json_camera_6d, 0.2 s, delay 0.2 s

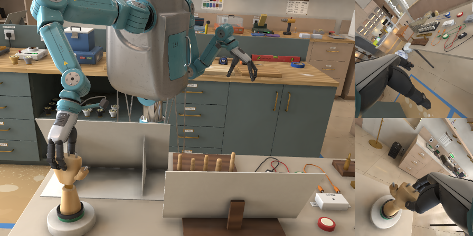R -306 121 892, -4 92 38, -28 36 -89, 23, tips 15 28 124, 24 66 125, 6 66 125. L 298 -195 1535, -5 92 39, -92 -19 33, 96, tips 15 12 123, 21 -106 124, 4 -106 125. Base. Camera 686, 5 -92 -39
{"right": {"position": [-0.306, 0.121, 0.892], "rotation": [0.959, 0.141, -0.246, -0.281, 0.356, -0.891], "gripper": 0.023, "thumb": [0.015, 0.028, 0.124], "index": [0.024, 0.066, 0.125], "middle": [0.006, 0.066, 0.125]}, "left": {"position": [0.298, -0.195, 1.535], "rotation": [-0.383, 0.345, -0.857, -0.922, -0.194, 0.334], "gripper": 0.096, "thumb": [0.015, 0.012, 0.123], "index": [0.021, -0.106, 0.124], "middle": [0.004, -0.106, 0.125]}, "base": [0.000, 0.000, 0.000]}

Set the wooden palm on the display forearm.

{"right": {"position": [-0.305, 0.131, 0.895], "rotation": [0.959, 0.140, -0.246, -0.280, 0.355, -0.892], "gripper": 0.008, "thumb": [0.017, 0.046, 0.119], "index": [0.023, 0.057, 0.123], "middle": [0.006, 0.057, 0.122]}, "left": {"position": [0.298, -0.195, 1.535], "rotation": [-0.383, 0.345, -0.857, -0.922, -0.194, 0.334], "gripper": 0.096, "thumb": [0.015, 0.012, 0.123], "index": [0.021, -0.106, 0.124], "middle": [0.004, -0.106, 0.125]}, "base": [0.000, 0.000, 0.000]}
